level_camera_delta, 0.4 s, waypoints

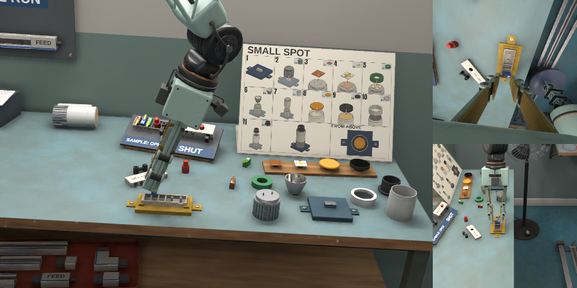R -100 614 1125, -34 94 1, -1 0 -100, 33. Camera 688, 3 42 90, 100 -6 0

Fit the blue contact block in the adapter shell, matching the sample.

R500507501500500500496
